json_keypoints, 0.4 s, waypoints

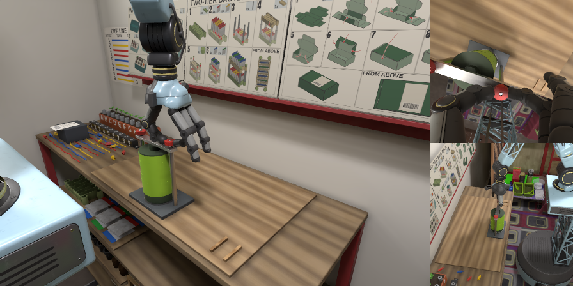R 509 142 997, 0 1 -100, 26 -97 -1, 21, tips 0 -24 157, 30 94 176, 0 20 160, -30 95 176. Base. Camera 81 -400 1275, 69 62 -38, 66 -75 -2
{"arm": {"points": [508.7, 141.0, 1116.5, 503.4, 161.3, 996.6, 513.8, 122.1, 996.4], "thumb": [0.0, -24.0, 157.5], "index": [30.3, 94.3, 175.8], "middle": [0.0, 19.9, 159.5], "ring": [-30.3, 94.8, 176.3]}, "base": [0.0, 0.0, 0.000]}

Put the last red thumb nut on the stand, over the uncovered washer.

{"arm": {"points": [509.3, 142.8, 1116.5, 516.3, 153.9, 996.5, 503.6, 131.5, 996.5], "thumb": [0.0, -12.4, 152.2], "index": [30.3, 94.4, 175.8], "middle": [0.0, 1.0, 150.2], "ring": [-30.3, 94.8, 176.2]}, "base": [0.0, 0.1, 0.000]}
